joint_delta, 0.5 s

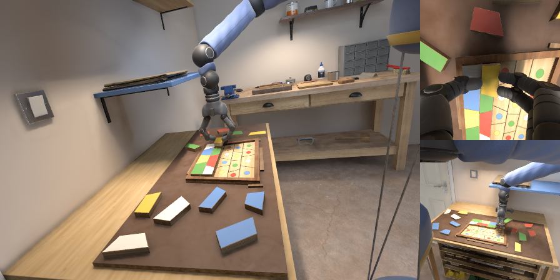R joints 84 66 -113 105 -62 -10 -35, 623 -504 64, 0 0 -100, -95 31 0, 28, tips 0 -26 159, 15 24 160, -15 24 160. Torso joints 904. Base. Camera 718 419 388, -6 -94 -32, -98 11 -16

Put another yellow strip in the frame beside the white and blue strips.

R496497500497504499496485t500505497i500496498m500496498 B500500500
